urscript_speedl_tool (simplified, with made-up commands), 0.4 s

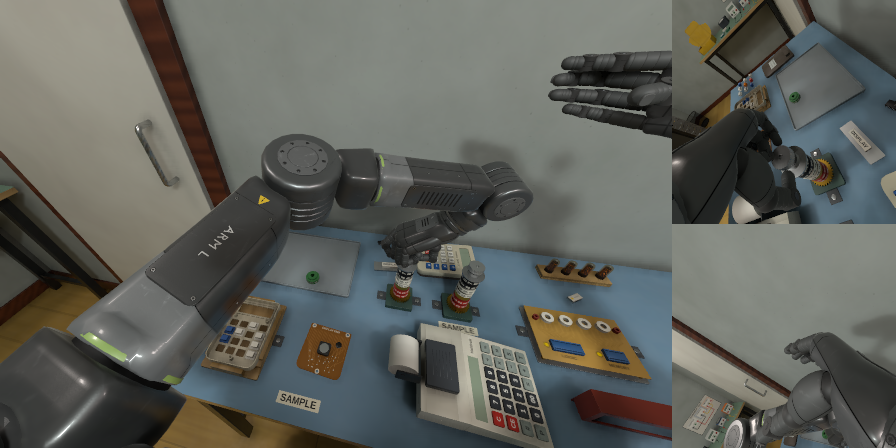R 262 63 283, -99 3 17, 17 1 99, 96, tips 15 -12 123, 21 106 124, 4 106 125, -13 107 122, -28 104 102. L 145 420 362, 0 100 0, 99 0 -15, 21, tips 16 -21 107, 17 -72 108, 6 -43 74, -10 -41 66, -22 -39 60. Camera 568, -2 65 76, 100 2 0

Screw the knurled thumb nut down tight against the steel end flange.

right: speedl(in_tool([0.000, 0.000, 0.000, 0.00, 0.00, 0.00]), a=5)
right: rq_move(0)
right: set_thumb([0.000, 0.000, 0.000])
right: set_index([0.000, 0.000, 0.000])
right: set_middle([0.000, 0.000, 0.000])
right: set_ring([0.000, 0.000, 0.000])
right: set_little([0.000, 0.000, 0.000])
left: speedl(in_tool([0.001, -0.002, 0.000, 0.00, 0.00, 0.00]), a=5)
left: rq_move(255)
left: set_thumb([0.003, -0.029, 0.000])
left: set_index([0.004, 0.033, -0.001])
left: set_middle([0.000, 0.000, 0.000])
left: set_ring([0.000, 0.000, 0.000])
left: set_little([0.000, 0.000, 0.000])
